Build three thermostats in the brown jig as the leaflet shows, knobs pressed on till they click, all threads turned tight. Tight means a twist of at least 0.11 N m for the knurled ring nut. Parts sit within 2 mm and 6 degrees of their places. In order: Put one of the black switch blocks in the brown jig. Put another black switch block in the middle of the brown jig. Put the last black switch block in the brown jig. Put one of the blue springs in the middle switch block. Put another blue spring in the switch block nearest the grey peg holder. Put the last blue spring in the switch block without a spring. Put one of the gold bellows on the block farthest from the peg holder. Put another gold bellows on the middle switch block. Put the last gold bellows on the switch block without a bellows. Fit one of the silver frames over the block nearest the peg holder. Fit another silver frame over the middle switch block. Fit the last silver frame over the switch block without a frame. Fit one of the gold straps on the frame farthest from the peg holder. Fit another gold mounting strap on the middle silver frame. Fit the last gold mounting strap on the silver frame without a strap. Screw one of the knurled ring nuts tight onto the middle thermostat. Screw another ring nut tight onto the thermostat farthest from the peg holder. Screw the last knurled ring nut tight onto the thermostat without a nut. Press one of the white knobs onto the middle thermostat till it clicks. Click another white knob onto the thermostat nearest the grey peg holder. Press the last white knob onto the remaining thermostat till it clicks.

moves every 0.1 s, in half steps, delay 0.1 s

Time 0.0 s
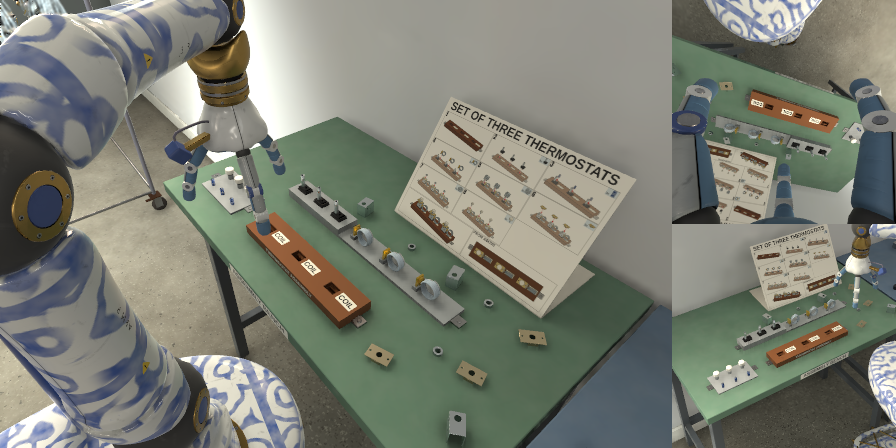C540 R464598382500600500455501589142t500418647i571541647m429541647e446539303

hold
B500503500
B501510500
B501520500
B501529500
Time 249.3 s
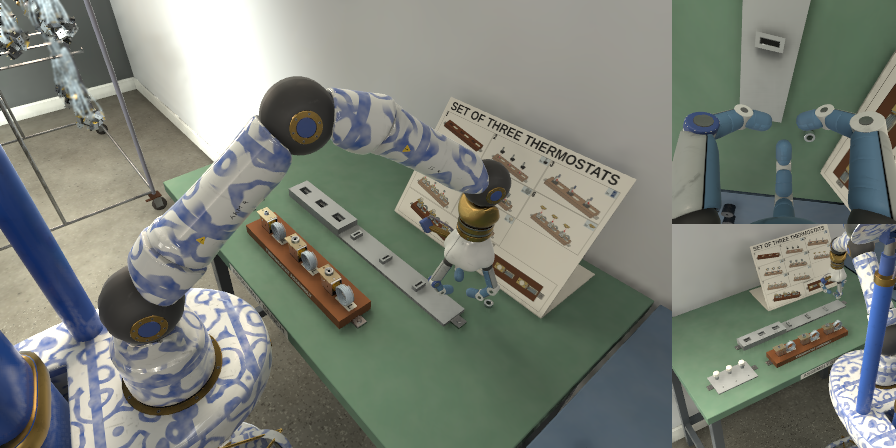C540 R559667396499600500588501547030t500478633i520511633m480511633e491570378

R564514490501430498500
R549516492501448498500
R531516495501466498500
R513510498500484497500
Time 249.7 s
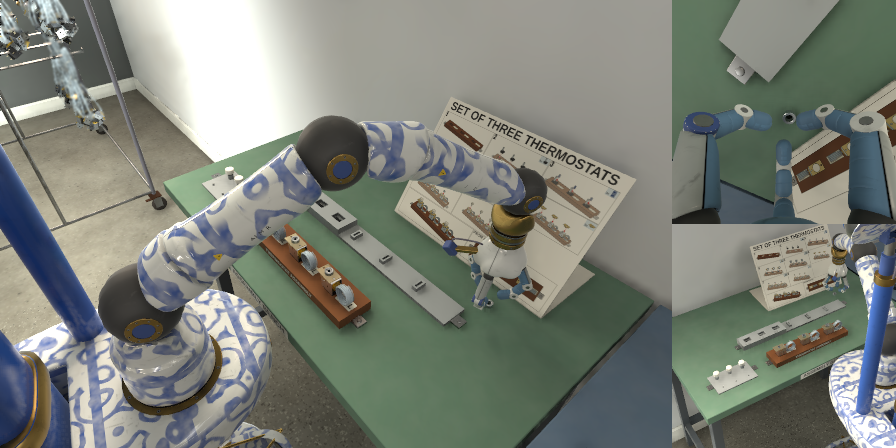C540 R571670394499600500559501581030t500478633i520511633m480511633e499580375

hold
R499500502500500500500
hold
hold
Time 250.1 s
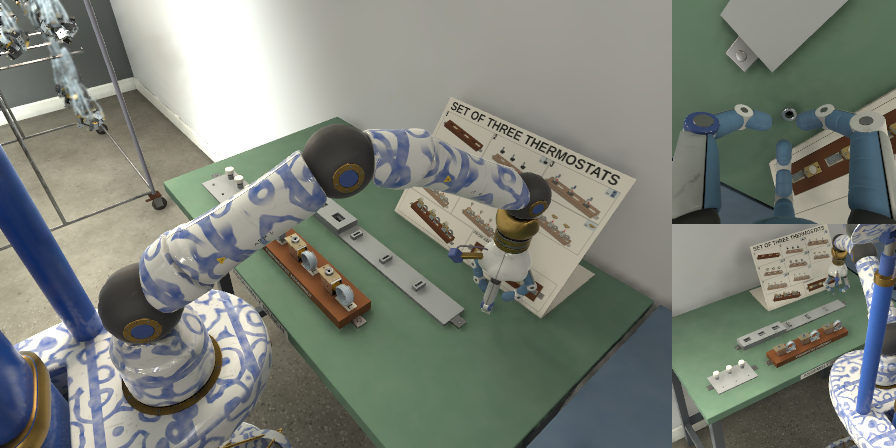C540 R572671394500600500555500583030t500478633i520511633m480511633e499581375

R499510504
R496522510
R498526509
R499522504
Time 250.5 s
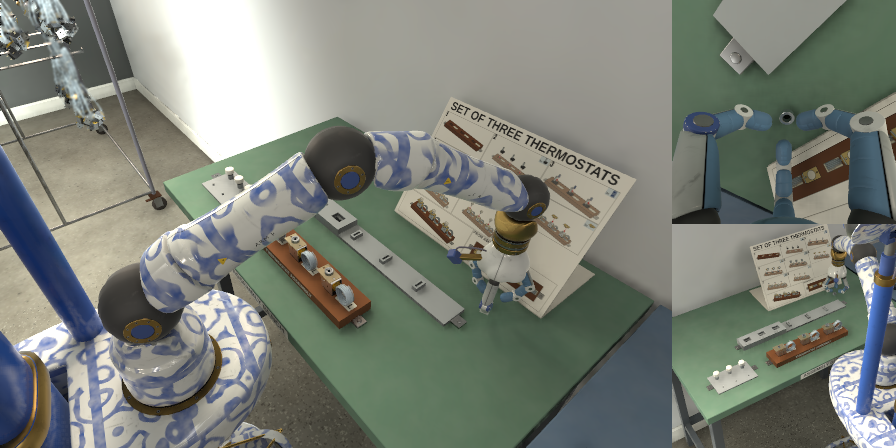C540 R572674395499600500555500583030t500478633i520511633m480511633e500582376

R500520500
R500516500
R500508500
hold
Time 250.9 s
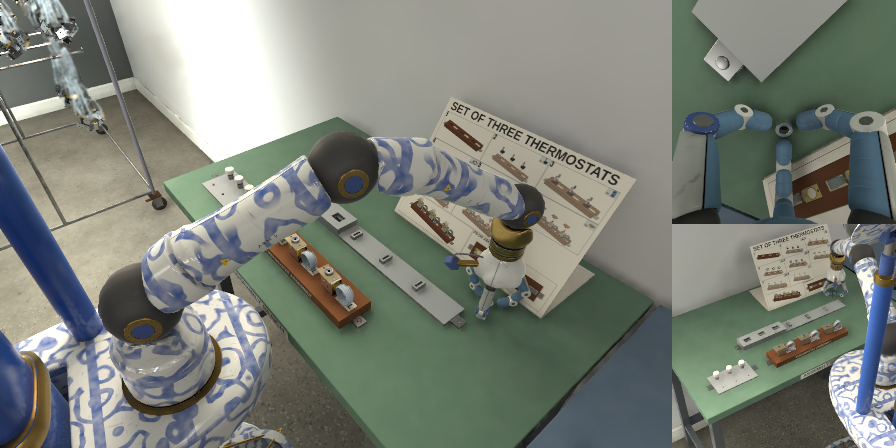C540 R572678396500600500555500583030t500478633i520511633m480511633e501584376

hold
Rt500504500i497499500m503499500
Rt500506500i495498500m505498500
hold
Rt500504500i495497500m504497500
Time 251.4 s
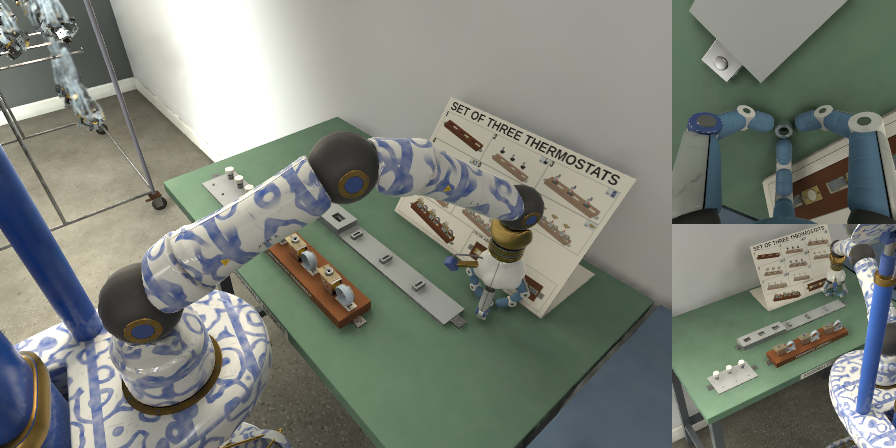C540 R572678396500600500556500583022t500482633i517510633m483510633e501584376

Rt500503500i496497500m504497500
Rt500504500i496497500m504497500
Rt500499499i499499499m501500499
Rt500501498i497498497m503498497
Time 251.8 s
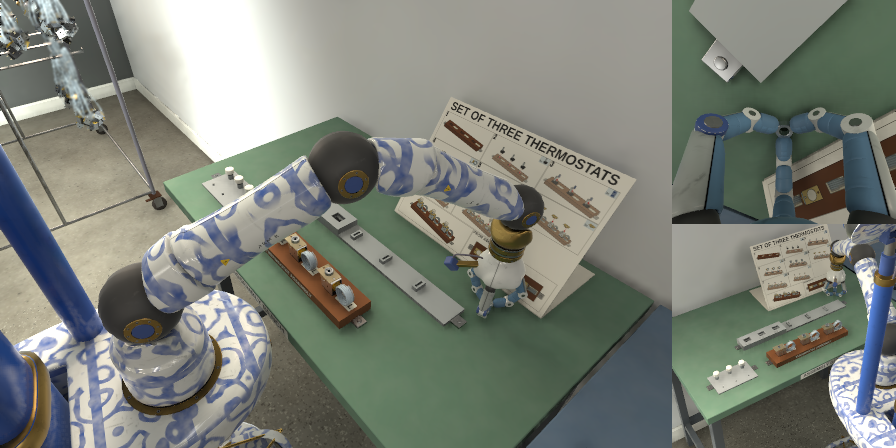C540 R572678396500600500556500583015t500485633i513508633m486508633e501584376

Rt500502497i495498496m504497496
Rt500503498
Ri496498498m504498498
hold
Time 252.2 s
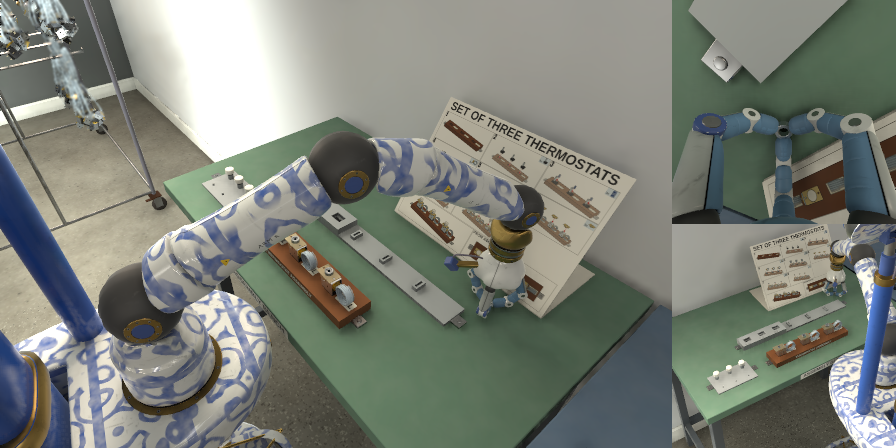C540 R572678396500600500556500583014t500485632i513507632m487507632e501584376

hold
R500490500
R497480500500498500500
R485474508500488500500
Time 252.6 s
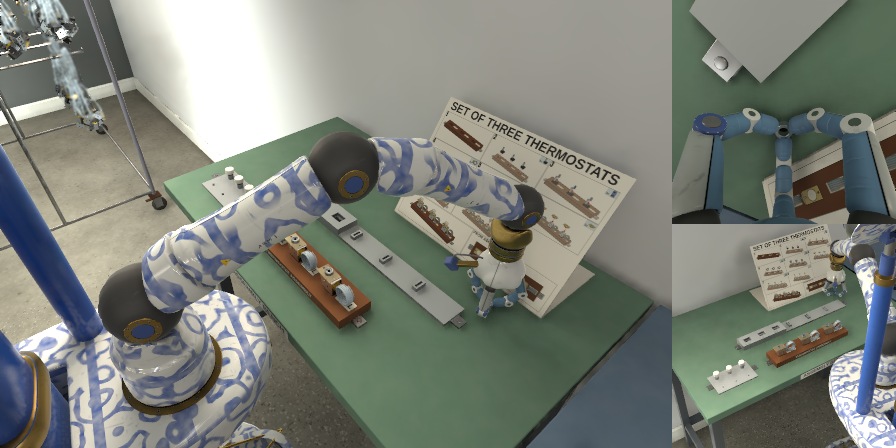C540 R572677396500600500555500583014t500485632i513507632m487507632e500582376

R467472516500474500500
R444472528500452500500
R422476538500434500500
R411482545500428500500
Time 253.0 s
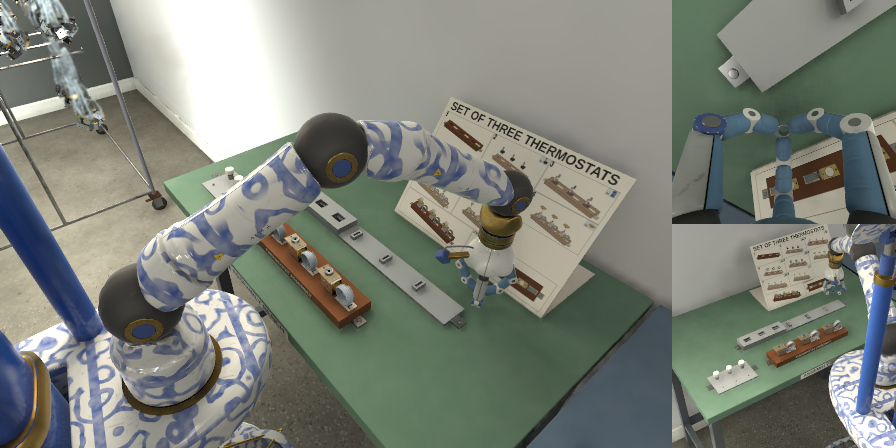C540 R563671400500600500531500595014t500485632i513507632m487507632e493572376

R410484546499426502500
R410486546499424502500
R410486546500424500500
R410486546500424500500
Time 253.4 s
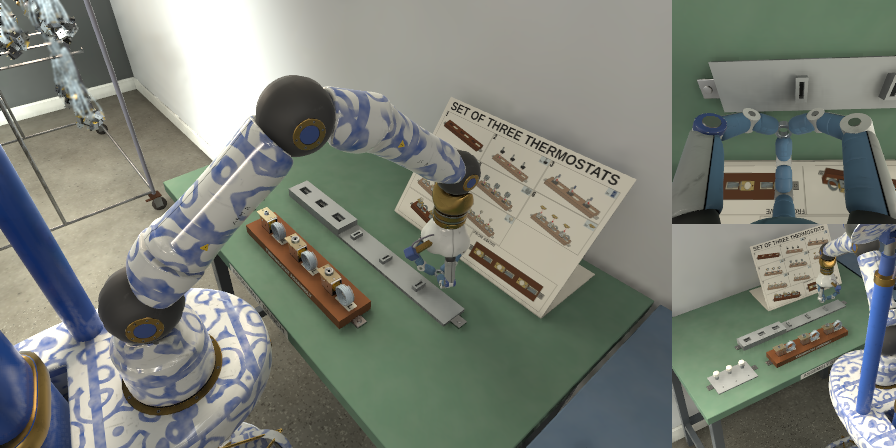C540 R543668410501600500475500597014t500485632i513507632m487507632e483561375

R410486546499426502500
R407486546500424503500
R408486545500426503500
R411486545500426500500
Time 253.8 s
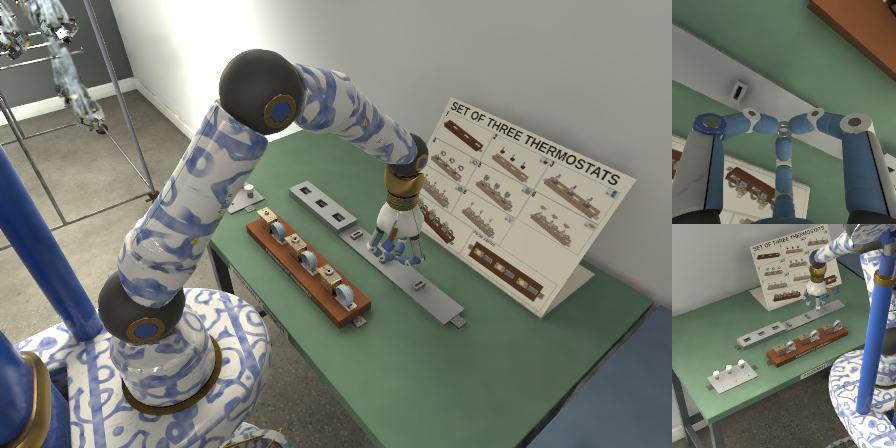C540 R523665419501600500426501567014t500485632i513507632m487507632e474554375

R410486546500424500500
R407486546500424503500
R410486546500426503500
R408486548502424501500
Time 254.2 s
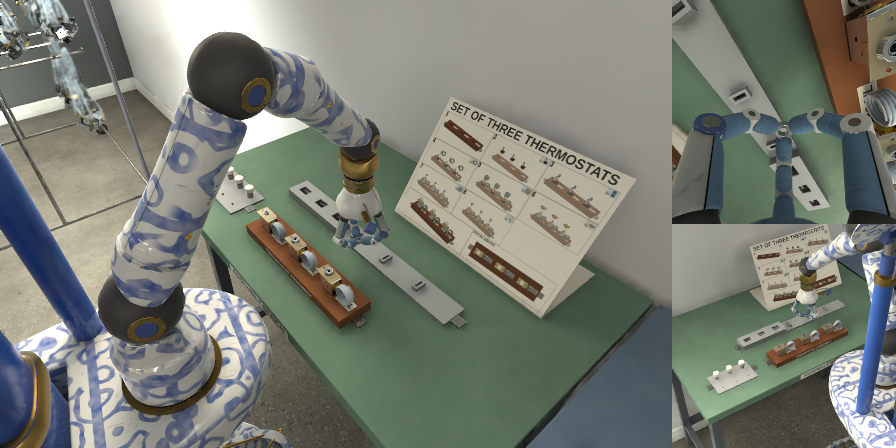C540 R503662429501600500401501517014t500485632i513507632m487507632e467550375

R408486545502426501500
R408486545502424501500
R408486545500424500500e477496514
R407486546500424500500e480498517
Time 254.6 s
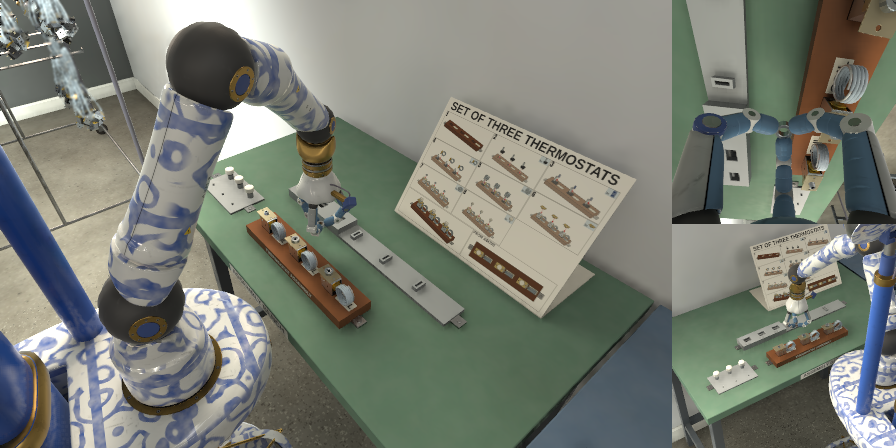C540 R483660438501600500408501461014t500485632i513507632m487507632e462549377

R408486545502426501500m503497498e487500518
R412488543500428503500e493504520
R416490541500432503500
R437498533502448501500
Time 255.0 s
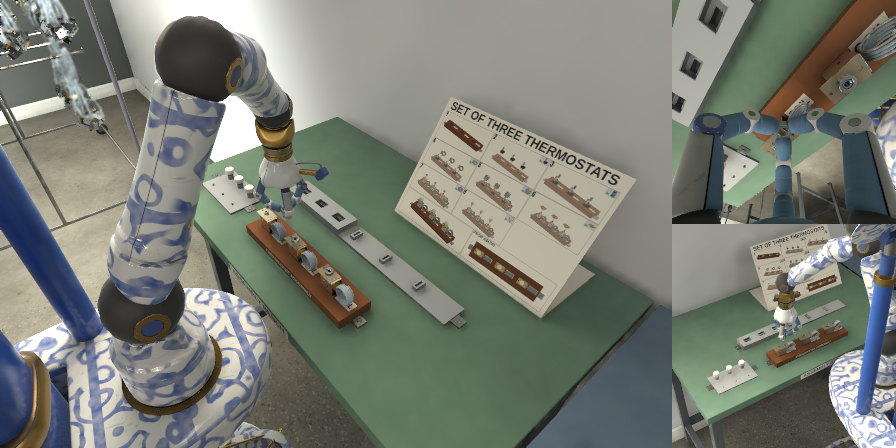C540 R463657448500600500443500418014t500485632i513507632m487507632e459549381

R459506520502466501500
R482506508502484501500
hold
hold
